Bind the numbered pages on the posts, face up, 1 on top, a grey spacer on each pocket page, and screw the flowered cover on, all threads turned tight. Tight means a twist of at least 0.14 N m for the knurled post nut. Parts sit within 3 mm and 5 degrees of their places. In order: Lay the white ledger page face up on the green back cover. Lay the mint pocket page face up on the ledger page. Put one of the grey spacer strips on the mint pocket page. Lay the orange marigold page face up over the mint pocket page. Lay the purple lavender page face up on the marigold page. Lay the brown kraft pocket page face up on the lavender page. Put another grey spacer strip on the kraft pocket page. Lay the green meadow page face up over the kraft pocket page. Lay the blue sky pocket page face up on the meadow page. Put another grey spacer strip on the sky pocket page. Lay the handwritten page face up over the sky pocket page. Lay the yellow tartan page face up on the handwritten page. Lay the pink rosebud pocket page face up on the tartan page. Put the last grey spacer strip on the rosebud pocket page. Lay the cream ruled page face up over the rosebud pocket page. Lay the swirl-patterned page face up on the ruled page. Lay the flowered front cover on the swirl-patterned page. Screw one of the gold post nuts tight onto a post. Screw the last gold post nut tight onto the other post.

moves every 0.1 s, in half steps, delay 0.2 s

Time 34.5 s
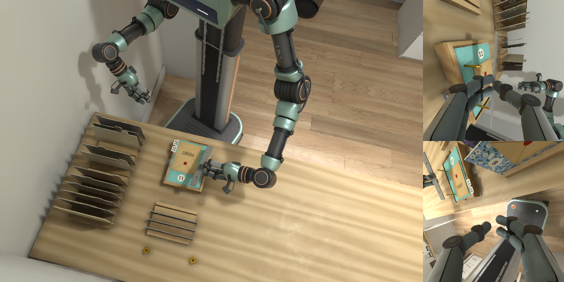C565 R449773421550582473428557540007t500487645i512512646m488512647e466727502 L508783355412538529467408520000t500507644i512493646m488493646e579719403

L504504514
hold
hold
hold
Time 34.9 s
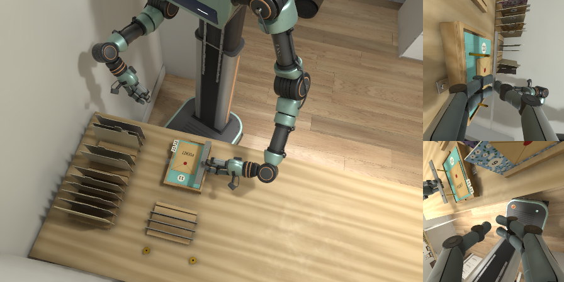C565 R449773421550582473428557539007t500487645i512512646m488512647e466727502 L510785359407529523472404507000t500507644i512493646m488493646e579720407

hold
L498498501
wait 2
L499498503
hold
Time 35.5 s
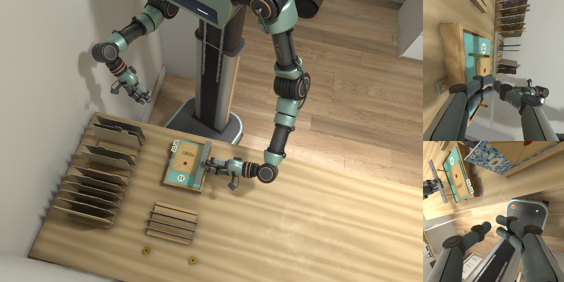C565 R449773421550582473428557540007t500487645i512512646m488512647e466727502 L510785359407529523472404507000t500507644i512493646m488493646e579720407

hold
L498500504
L496504505500498500500
L496508505
L496510505
L497508502
L499508503
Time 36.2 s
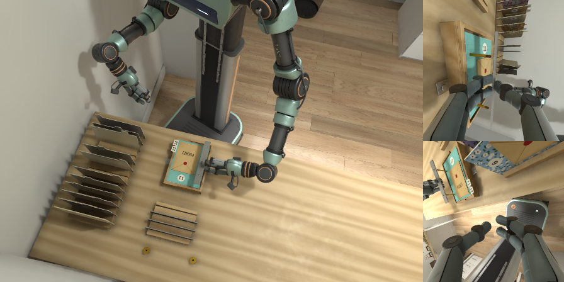C565 R449773421550582473428557540007t500487645i512512646m488512647e466727502 L509786359407529522472404507000t500507644i512493646m488493646e578720407

L499508503
L499510503
L499508503
L501506502
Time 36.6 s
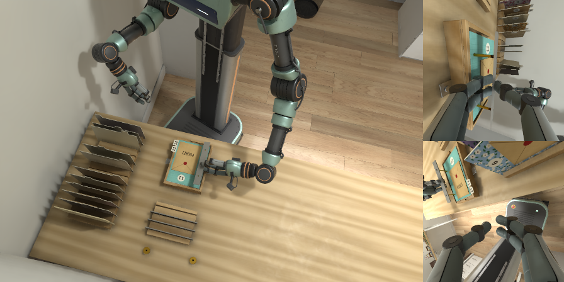C565 R449773421550582473428557540007t500487645i512512646m488512647e466727502 L509789359407529522472404507000t500507644i512493646m488493646e576721406

hold
hold
hold
Lt500489495i500509496m500509496
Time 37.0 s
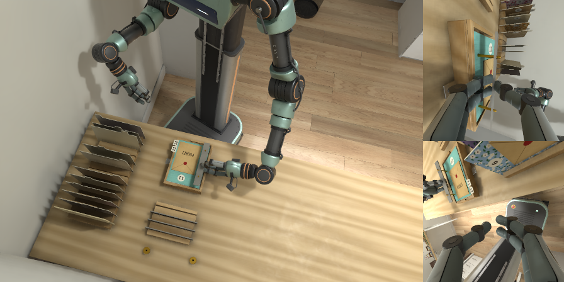C565 R449773421550582473428557540007t500487645i512512646m488512647e466727502 L509790359407529522472404507000t500507644i512493646m488493646e575721406

Lt500499500i500501500m500501500
Lt500501500i500499500m500499500
Lt500502500i500498500m500498500
Li500498499
Lt500501499
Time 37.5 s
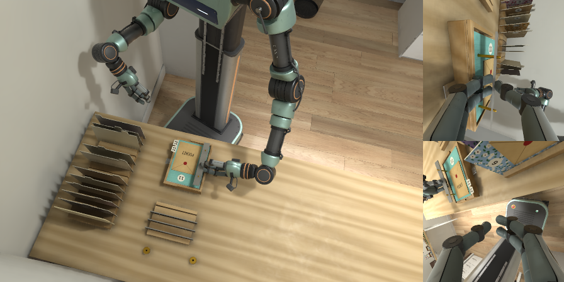C565 R449773421550582473428557540007t500487645i512512646m488512647e466727502 L509790359407529522472404507000t500509645i512492647m488492647e575721406

hold
hold
Lt500499500
hold
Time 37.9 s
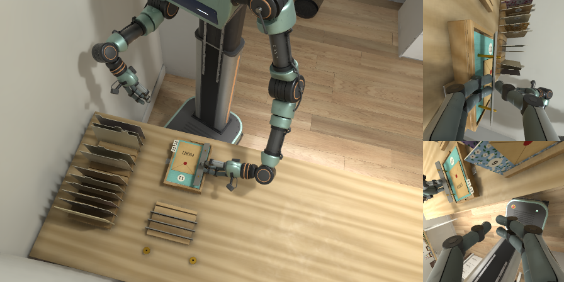C565 R449773421550582473428557540007t500487645i512512646m488512647e466727502 L509790359407529522472404507003t500511645i512490646m488491647e575721406

L507496500
L520494498
L535486493
L546470492i500499500m500499499
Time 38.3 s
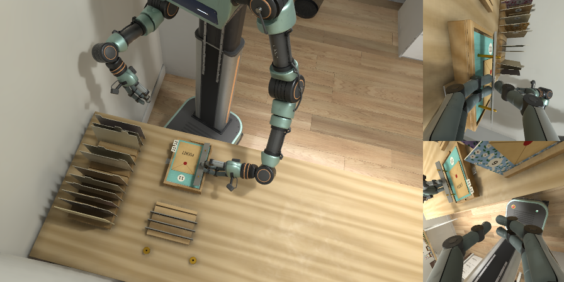C565 R449773421550582473428557540007t500487645i512512646m488512647e466727502 L509790359407529522472404507003t500510644i512490646m488490647e575721405

L544462493t500501501m500498500
L534464494t500502501
L520476498t500502501i500499501
L509486499
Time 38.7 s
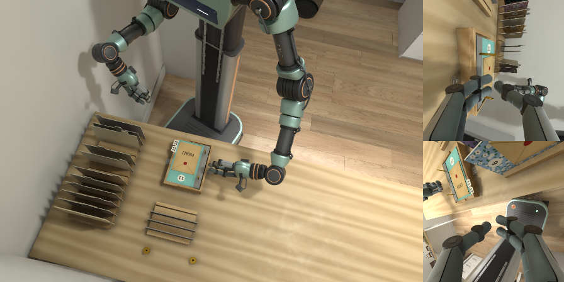C565 R449773421550582473428557540007t500487645i512512646m488512647e466727502 L518785357407529522471404507003t500510645i512489646m488490646e582718405

Lt500501500
L498498501t500501500
hold
B500501504
